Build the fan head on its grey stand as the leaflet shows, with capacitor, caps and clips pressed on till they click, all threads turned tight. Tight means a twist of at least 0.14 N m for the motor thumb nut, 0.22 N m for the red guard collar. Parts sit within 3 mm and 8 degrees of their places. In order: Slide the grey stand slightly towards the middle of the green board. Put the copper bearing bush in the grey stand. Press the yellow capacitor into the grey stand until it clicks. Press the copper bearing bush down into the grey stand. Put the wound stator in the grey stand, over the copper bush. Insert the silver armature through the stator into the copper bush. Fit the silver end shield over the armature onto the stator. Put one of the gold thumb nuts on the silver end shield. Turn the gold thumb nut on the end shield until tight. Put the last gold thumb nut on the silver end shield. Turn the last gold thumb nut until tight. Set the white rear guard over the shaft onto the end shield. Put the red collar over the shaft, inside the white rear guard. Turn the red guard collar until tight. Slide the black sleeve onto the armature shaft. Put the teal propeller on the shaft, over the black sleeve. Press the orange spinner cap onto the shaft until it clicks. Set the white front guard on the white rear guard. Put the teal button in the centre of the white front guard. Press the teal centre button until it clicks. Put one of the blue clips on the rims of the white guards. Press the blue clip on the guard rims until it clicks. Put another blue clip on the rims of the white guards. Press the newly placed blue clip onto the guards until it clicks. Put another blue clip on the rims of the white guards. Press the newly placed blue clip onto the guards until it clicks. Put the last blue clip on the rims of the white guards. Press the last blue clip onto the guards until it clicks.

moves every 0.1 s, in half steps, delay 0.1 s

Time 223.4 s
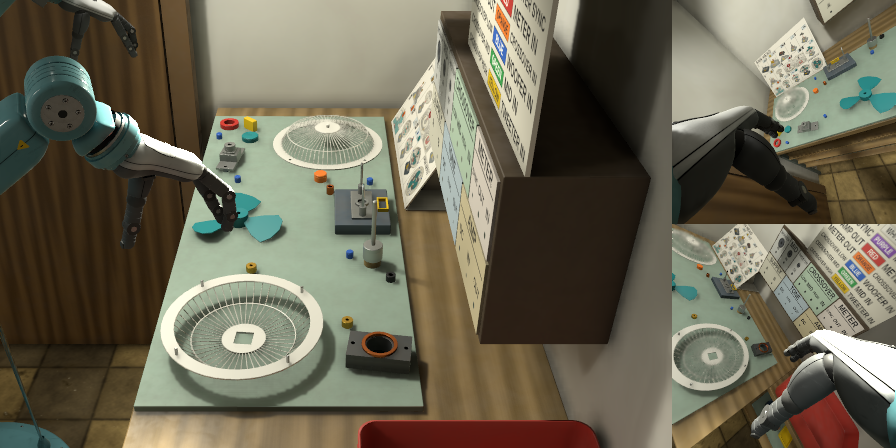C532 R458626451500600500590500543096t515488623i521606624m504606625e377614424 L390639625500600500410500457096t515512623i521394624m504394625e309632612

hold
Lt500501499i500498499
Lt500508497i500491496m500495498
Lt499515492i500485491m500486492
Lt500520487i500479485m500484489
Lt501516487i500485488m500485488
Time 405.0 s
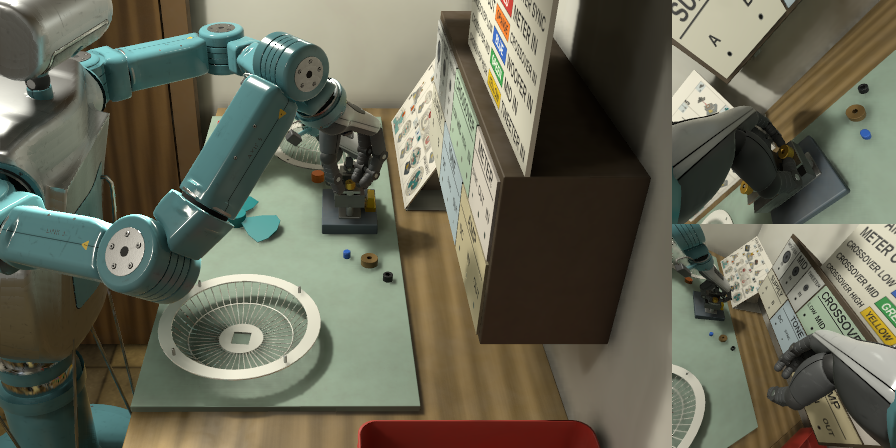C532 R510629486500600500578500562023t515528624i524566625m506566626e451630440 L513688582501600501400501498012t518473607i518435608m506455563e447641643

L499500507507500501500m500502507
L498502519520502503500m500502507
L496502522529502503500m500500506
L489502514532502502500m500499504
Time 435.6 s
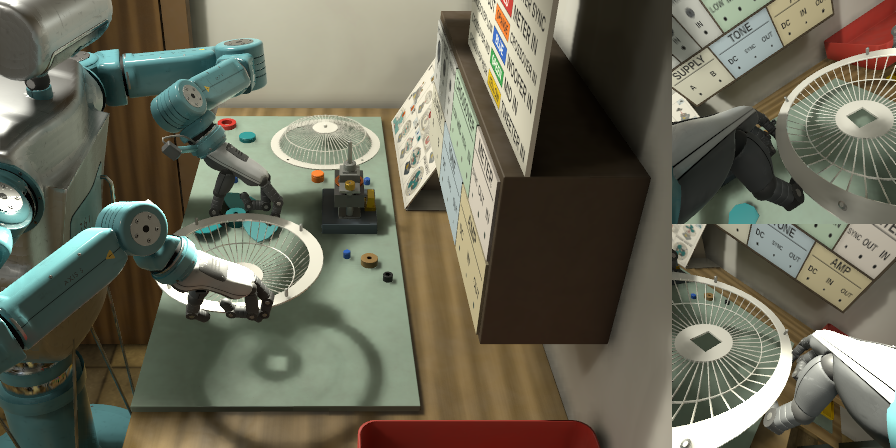C532 R470671469500598521600500501039t515510615i515584616m506544574e401645404 L469671531500598479400500498040t515491615i515416616m506456574e460635612

R532456567t503499501 L527456562500498500500
R535472574497498499500i501500501 L531472570i501500501
R535484577 L530484572t502500500
R535488578500498500500t502500500 L531488574500498500500
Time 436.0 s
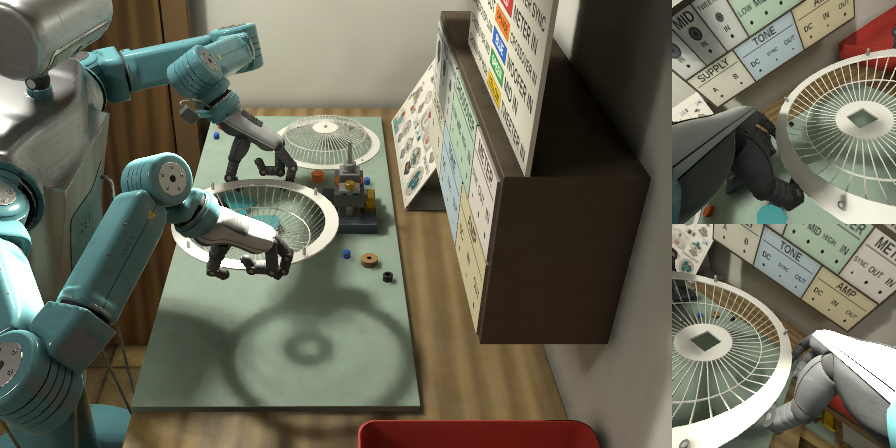C532 R477665483500598520600500502040t516508616i516584617m506544574e426653414 L476665546500598479400500497040t515491615i515415616m506456574e455634627

R538490579500496500500 L532490576
R538490579t501501500 L532492576e461502569
R536492580i500501500 L532492576502498499500i501501500
R536492580500498500500 L531490574t501499500
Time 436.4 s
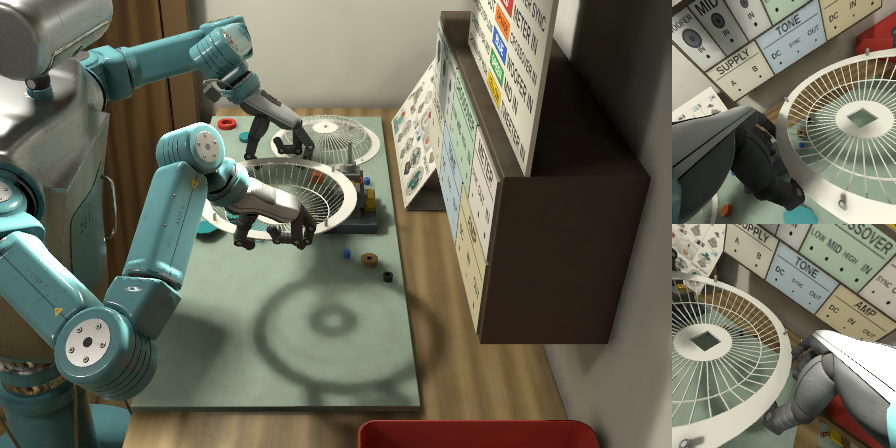C532 R485663500499598520600500504040t515509616i516584617m506544574e443653429 L483663562501598479400500495040t515491615i515415617m506456574e448635641

R538490579 L533490573
R538490579501496497500t502501500 L534492575499498498500
R538492579i500499500 L532492576t501500500i501502500
R535492578 L531492574500498500500
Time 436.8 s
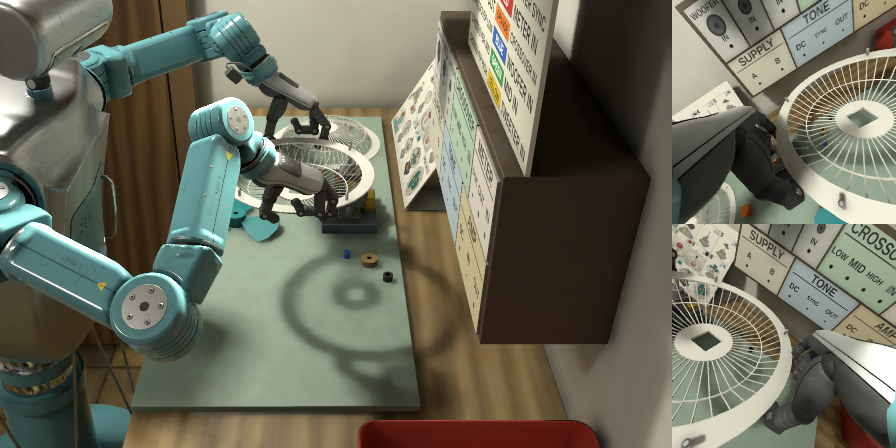C532 R493661516499598520600500506039t515510616i515585617m506544574e453652444 L490661578501598479400500493039t515490615i515415617m506456574e439637652

R535490578500498500500i500499499 L533490573
R538490579t502500499e528478569 L531492574e463498532
R538492579 L532492576500498500500
R537492578501498497500 L532490576
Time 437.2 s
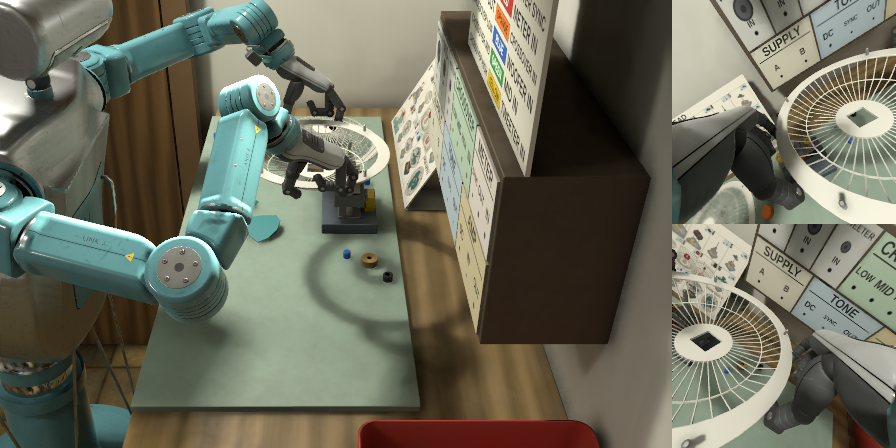C532 R501659532498598520600501506039t515510615i515584616m506544574e459648459 L497660593501598478400499492039t516490615i515416617m506456574e431638659

R537492578501496497500 L533492573t500501500
R538490579t502499500 L533492573502498499500
R535490578500498500500i501500501 L531492574
R535490578 L531490574
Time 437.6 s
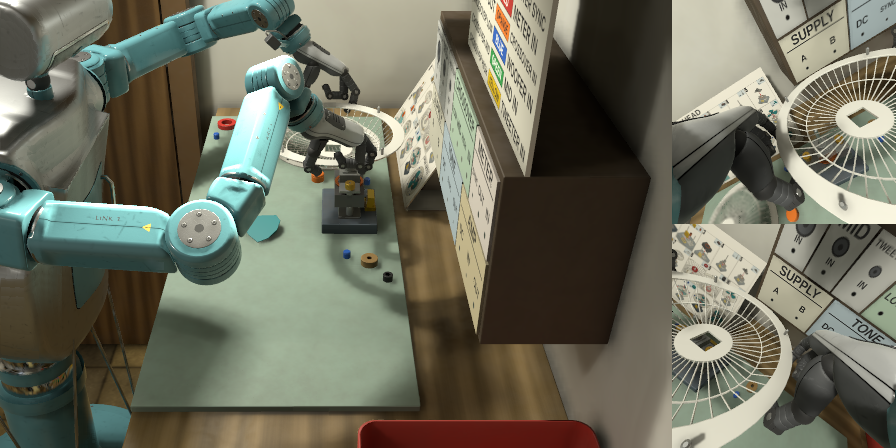C532 R509658548498598520600500509039t515509615i515584616m506544574e462643474 L504658609502598479400499490040t515491615i515416617m506456574e427639662

R534494572501498497500 L530492568499498498500
R529496562501498497500e496472558 L525496559
R520502544t502500501e495474538 L518502540t501499500i501500500
R510508524e497486517 L507510519
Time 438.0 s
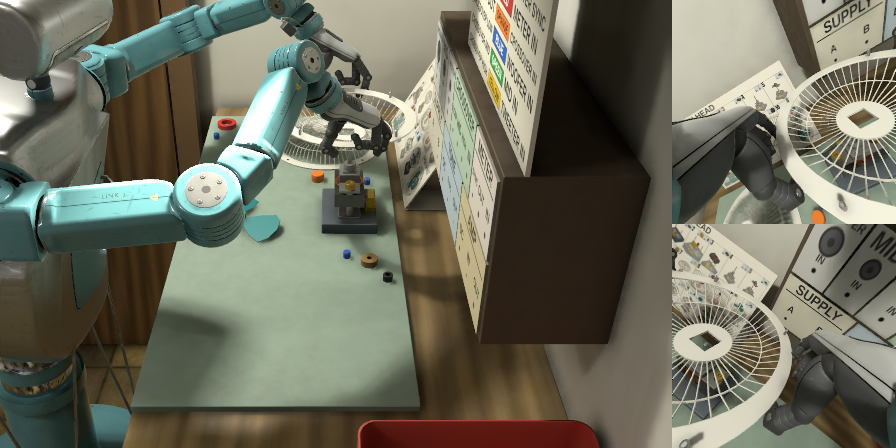C532 R515657560498598520600500510040t515509615i515584617m506544574e461638487 L509658622502598478401500489040t515491615i515416617m506456574e425639663

R505512509e499496503 L503512505
hold
Rt501501500
Li501501499
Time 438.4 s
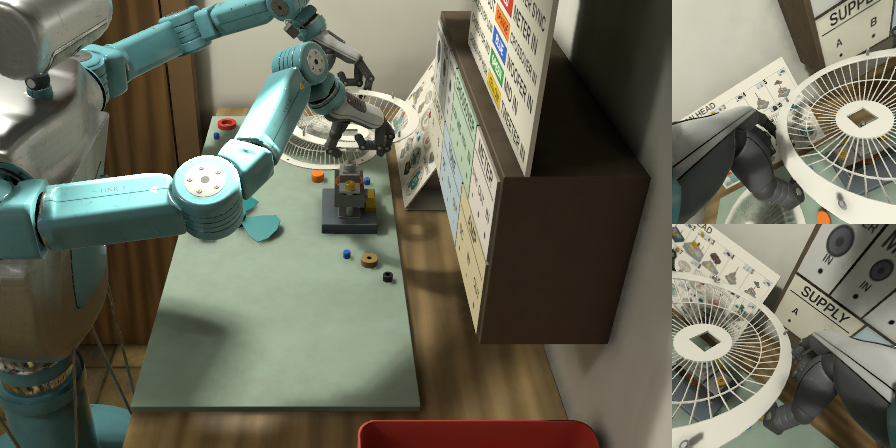C532 R516659561498598520600500510040t515509616i515584617m506544574e461638487 L510659623503598478401500489039t515490615i515416616m506456574e424639663

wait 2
R498500501 L498500496
R498506501 L500506496i500501501
R499514498t502501499 L502512495
R500518500i500499499 L503516496t500501500
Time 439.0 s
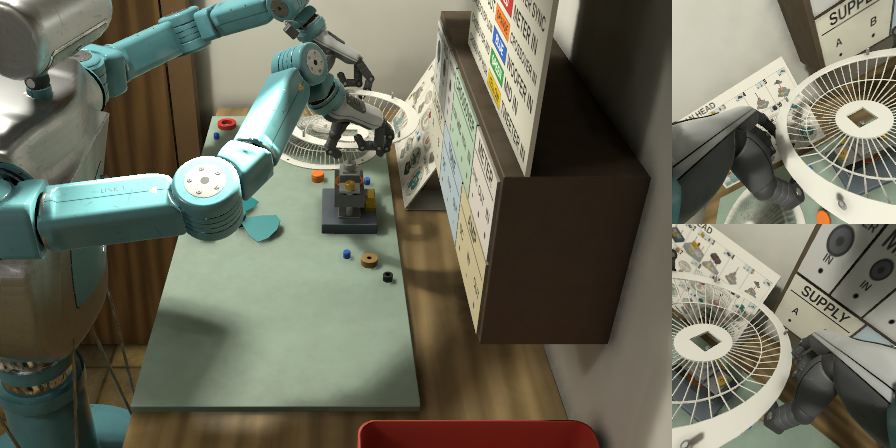C532 R516660561498598520600500510039t515509616i515584617m506544574e461639487 L510660623502598478401500489040t515491615i515416616m506456574e424640663

R500518500 L501518497
R500518500 L499518498i501500500
R500518500 L499518498t501500499
R500516500t501499500 L499516498
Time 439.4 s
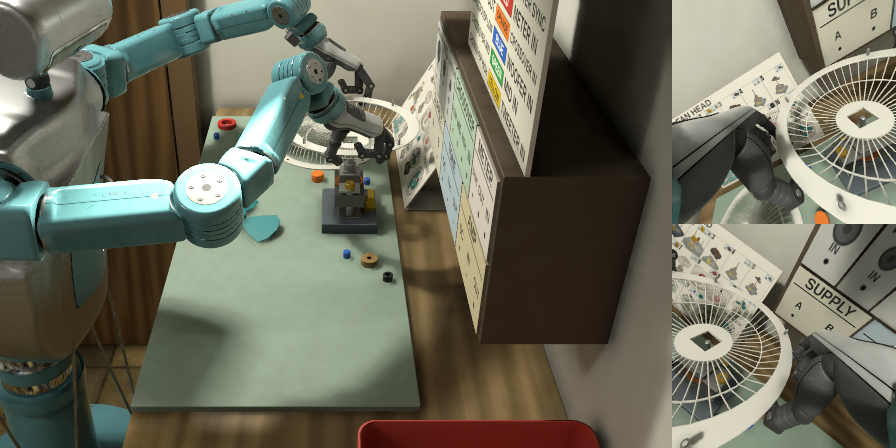C532 R516664561498598520600500510038t515510615i515584616m506544574e462641486 L510664623503598478401500489040t515491615i515416616m506456574e424641664

R498516501 L498516496
R498516501i500500501 L498516496
R500516500 L501516497
R500516500i501500501 L501516497
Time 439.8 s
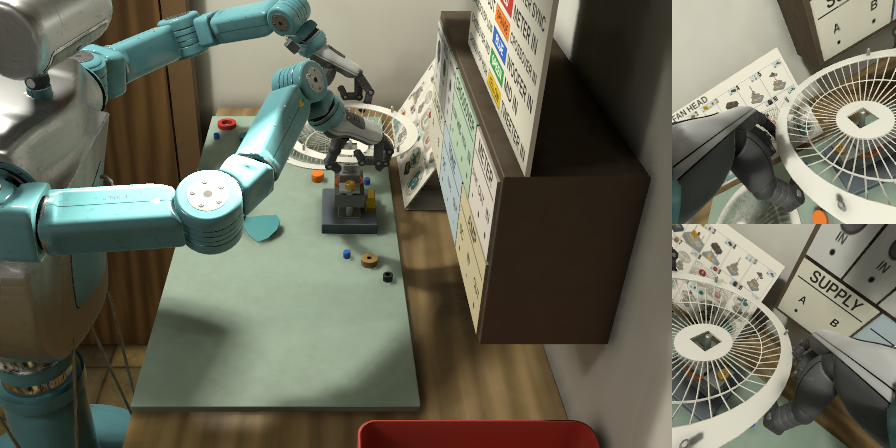C532 R516667561498598520600500510039t515509615i515584616m506544574e462643486 L510667622503598478401500489040t515491615i515416616m506456574e423643664

R500514500 L499516498t501499501
R498514501i501500500 L499514498
R498516501 L499514498
R499516503t501500501 L499516498
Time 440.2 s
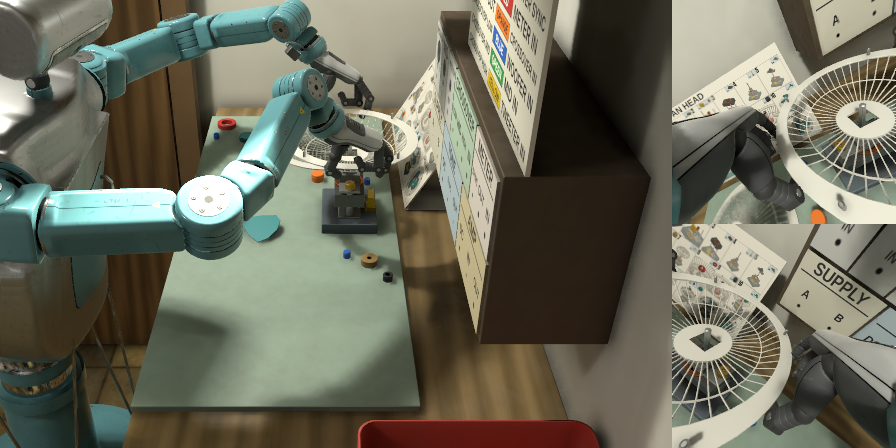C532 R516670561498598520600500510039t515509615i515584617m506544574e462645485 L510671622503598478401500489040t515491615i515416616m506456574e422644664

R501514502 L499516498
R498514501 L499514498
R498516501 L500514496
R500516500 L500514496
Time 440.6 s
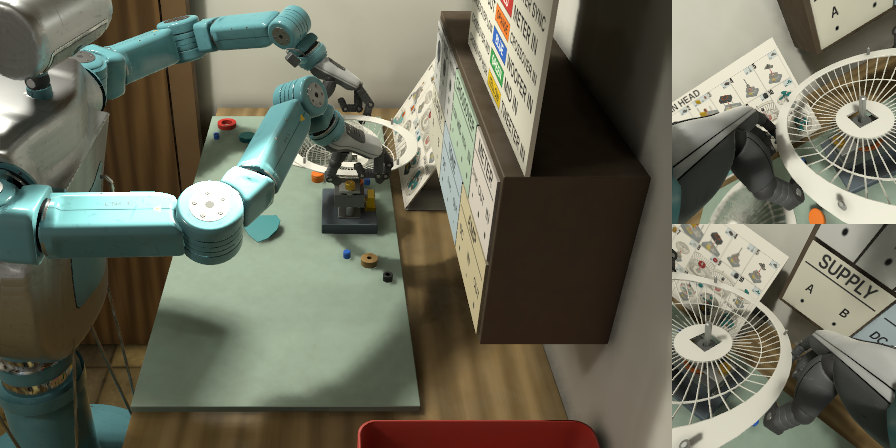C532 R516673561499598520600499510040t515509616i515584617m506544574e461647485 L510674622502598478401500489040t515491615i515416616m506456574e422645665

R500512500 L499512498500502500500
R498506501t501501499 L499506498t501500500
hold
Ri500500499
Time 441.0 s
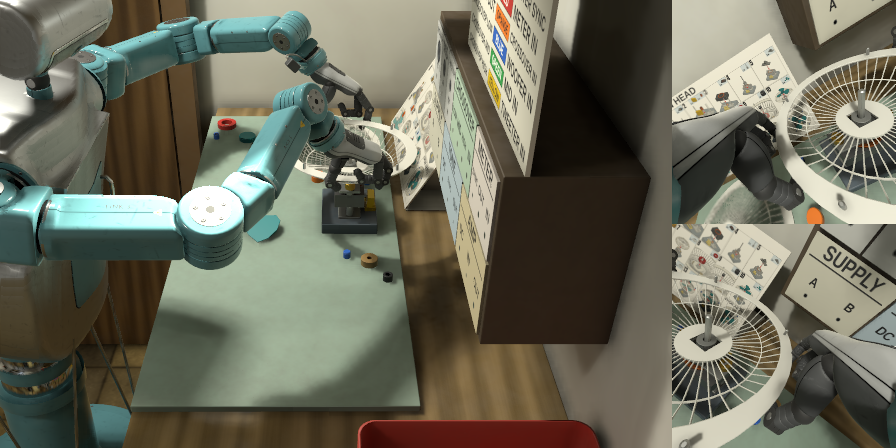C532 R516676561498598520600500510039t515509615i515584617m506544574e461648484 L510676622502598478401500490040t515491615i515415616m506456574e422645665

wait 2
R500502500 L498500496i501501500
R502504499500498500500 L498504496500498500500
R502506499 L498506496
R502508499i501500501 L498508496i500501501e498496501
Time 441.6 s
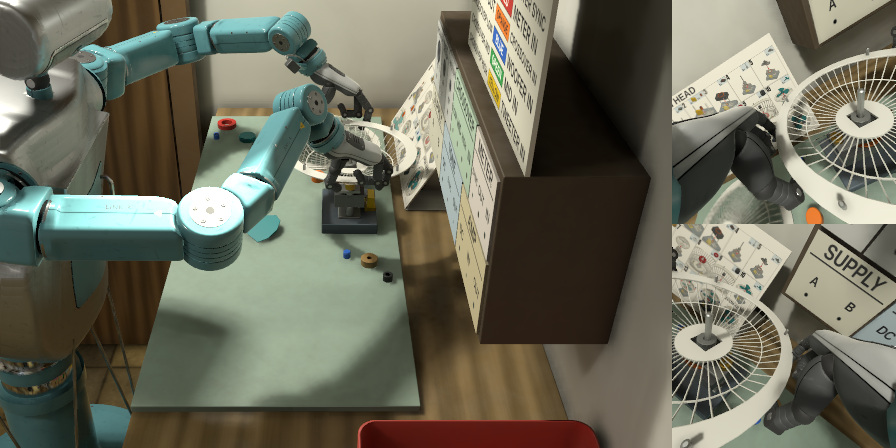C532 R516676561498598520599500510039t515510615i515584616m506544574e461649484 L510677622502598478401500489040t515491615i515416616m506456574e421646665

R500510500 L499510498e498498501
R500510500t502500501i501499501 L499510498e498500501
R500508500
Li501501500
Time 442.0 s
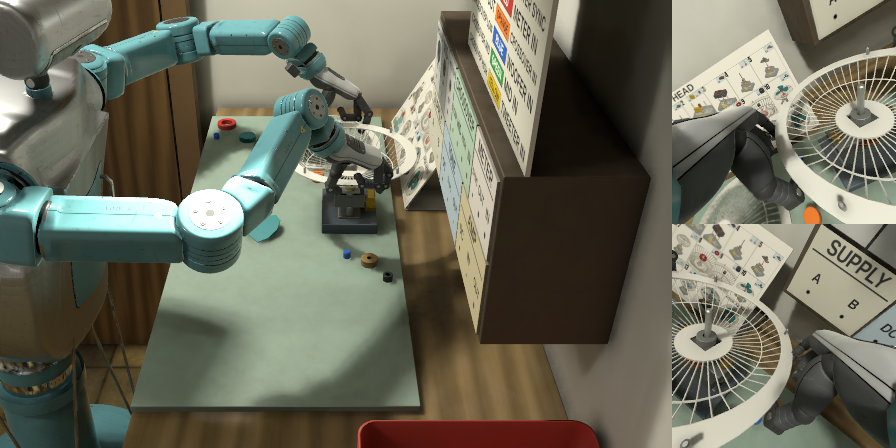C532 R516678561498598520599500510039t516509615i515585617m506544574e461650484 L510679622503598478401500489040t516491615i515416617m506456574e421645665

Lt499500500i501501499
L499500498
R498496501t500500499 L499498498
R498486501 L499486498
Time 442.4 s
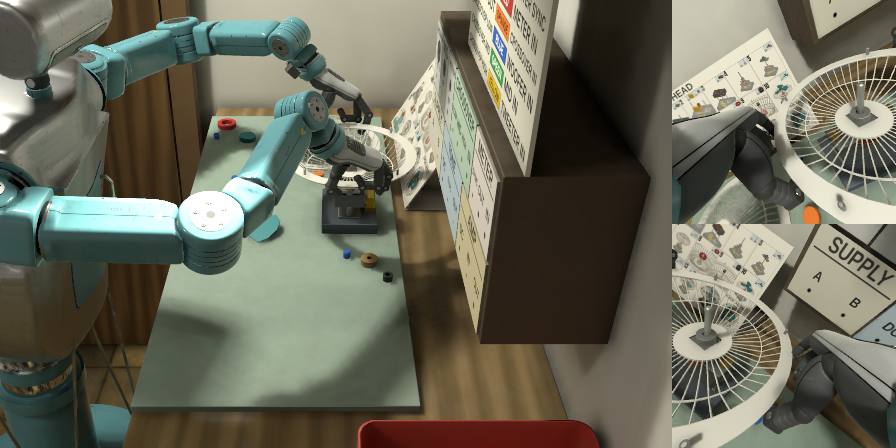C532 R516678560498598520599500510039t516509616i515584617m506544574e461650484 L510679622502598478401500488039t515491615i515416616m506456574e421645665

R500476500 L501476497
R500482500i500500499 L501480497
R500494500 L499492498
hold
